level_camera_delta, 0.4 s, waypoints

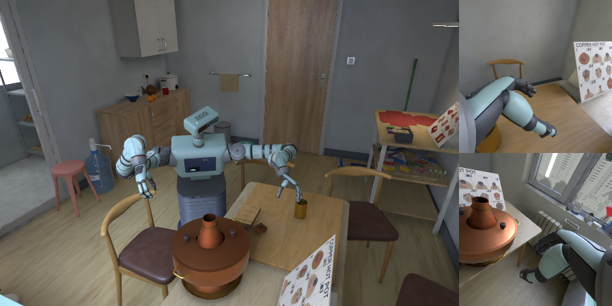R -317 603 955, 39 92 -1, -10 3 -99, 41, tips 13 12 104, 18 66 106, 3 66 105. L 254 722 1078, -32 69 -65, -91 -2 42, 72, tips 13 3 104, 17 -81 105, 4 -81 105. Base. Camera 1658, -1 42 91, 100 1 0

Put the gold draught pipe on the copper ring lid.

R417501579496474544501t500500500i500500500m500500500 L591550591511490494501t500500500i500500500m500500500 B500500500
